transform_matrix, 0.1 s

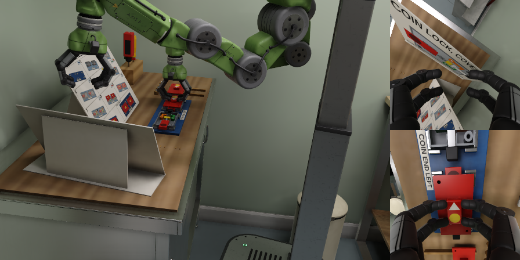R 486 -23 42, -2 0 -100, 98 19 -2, 21, tips 18 -20 130, 18 18 129, -18 18 130, -18 -19 130. L 522 559 265, 11 9 -99, 75 65 14, 45, tips 18 31 131, 18 -30 131, -18 -30 131, -18 29 130. Base. Camera -54 1448 621, 26 -87 -41, -95 -32 6
right matrix: -0.191 0.981 -0.022 0.486 0.982 0.191 -0.003 -0.023 0.001 -0.022 -1.000 0.042; gripper: 0.021; thumb: 0.018 -0.020 0.130; index: 0.018 0.018 0.129; middle: -0.018 0.018 0.130; ring: -0.018 -0.019 0.130
left matrix: -0.656 0.747 0.108 0.522 0.755 0.650 0.088 0.559 -0.004 0.139 -0.990 0.265; gripper: 0.045; thumb: 0.018 0.031 0.131; index: 0.018 -0.030 0.131; middle: -0.018 -0.030 0.131; ring: -0.018 0.029 0.130
base: 0.000 0.000 0.000

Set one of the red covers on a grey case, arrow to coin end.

right matrix: -0.191 0.981 -0.021 0.486 0.982 0.191 -0.002 -0.023 0.002 -0.021 -1.000 0.040; gripper: 0.006; thumb: 0.018 -0.015 0.127; index: 0.018 0.011 0.127; middle: -0.018 0.010 0.126; ring: -0.018 -0.010 0.126
left matrix: -0.656 0.747 0.107 0.522 0.755 0.650 0.088 0.559 -0.004 0.138 -0.990 0.265; thumb: 0.018 0.030 0.131; middle: -0.018 -0.029 0.130
